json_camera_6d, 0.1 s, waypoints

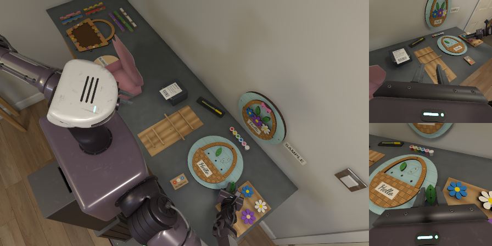R 236 311 1149, 30 -38 88, 92 37 -15, 26. L -261 -115 1133, 83 27 48, -1 88 -47, 30. Base. Camera 2063, 4 -47 -88
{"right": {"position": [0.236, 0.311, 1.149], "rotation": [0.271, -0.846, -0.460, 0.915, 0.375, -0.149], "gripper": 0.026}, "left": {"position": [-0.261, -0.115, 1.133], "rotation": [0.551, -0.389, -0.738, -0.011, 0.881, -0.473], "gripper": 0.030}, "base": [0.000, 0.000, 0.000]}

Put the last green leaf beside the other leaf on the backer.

{"right": {"position": [0.232, 0.266, 1.174], "rotation": [0.421, -0.761, -0.494, 0.750, 0.598, -0.283], "gripper": 0.014}, "left": {"position": [-0.261, -0.115, 1.133], "rotation": [0.551, -0.390, -0.738, -0.011, 0.880, -0.474], "gripper": 0.030}, "base": [0.000, 0.000, 0.000]}
